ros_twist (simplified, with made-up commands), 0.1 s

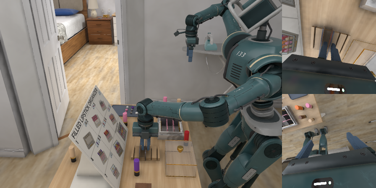R 307 -281 305, 0 0 -100, 0 -100 0, 110. L 529 256 45, 0 0 -100, -100 -4 0, 14. Base. Camera 462 1108 736, 9 -89 -44, -100 -9 -1

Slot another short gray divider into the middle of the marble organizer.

right_twist: {linear: {x: 0.000, y: 0.000, z: 0.000}, angular: {x: 0.00, y: 0.00, z: 0.00}}
right_gripper: {position: 0.110}
left_twist: {linear: {x: 0.000, y: 0.000, z: 0.000}, angular: {x: 0.00, y: 0.00, z: 0.00}}
left_gripper: {position: 0.014}
cmd_vel: {linear: {x: 0.000, y: 0.000}, angular: {z: 0.00}}
